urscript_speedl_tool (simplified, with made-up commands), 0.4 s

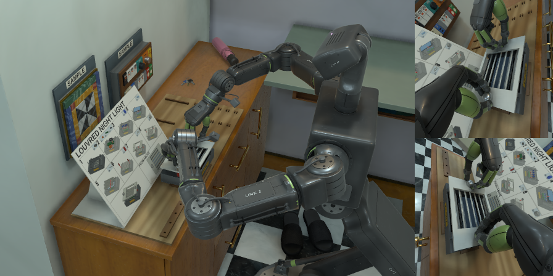R -19 1087 1426, -4 100 -3, -83 -5 -56, 0, tips 25 43 121, 23 53 123, 6 61 124, -10 43 56, -22 42 51. L -77 1086 1279, -2 100 4, 33 5 -94, 15, tips 15 -31 124, 24 -61 125, 6 -61 125, -10 -43 56, -22 -42 51. Base. Camera 1181, 1 61 80, 100 -2 0

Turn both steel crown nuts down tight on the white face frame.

right: speedl(in_tool([0.002, 0.000, 0.001, 0.00, 0.00, 0.05]), a=5)
right: rq_move(255)
right: set_thumb([-0.016, -0.029, 0.015])
right: set_index([0.003, 0.013, 0.007])
right: set_middle([0.002, 0.015, 0.010])
right: set_ring([0.000, 0.000, 0.000])
right: set_little([0.000, 0.000, 0.000])
left: speedl(in_tool([-0.001, 0.000, 0.000, 0.00, 0.00, 0.00]), a=5)
left: rq_move(255)
left: set_thumb([0.000, 0.002, 0.002])
left: set_index([-0.001, 0.001, 0.000])
left: set_middle([0.000, -0.001, 0.001])
left: set_ring([0.000, 0.000, 0.000])
left: set_little([0.000, 0.000, 0.000])
set_base([0.000, 0.000, 0.000])
